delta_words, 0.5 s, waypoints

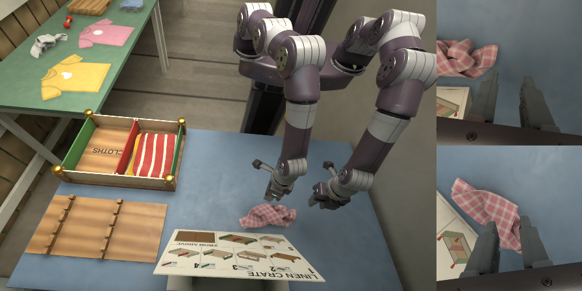R 233 703 263, 0 100 0, 43 0 90, 28. L 402 702 230, 0 100 0, 98 0 -20, 30. Base. Camera 1644, 5 83 55, 100 -6 0

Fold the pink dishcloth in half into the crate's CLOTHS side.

R right 2 down 45 cw 1 L down 39 tipaway 0
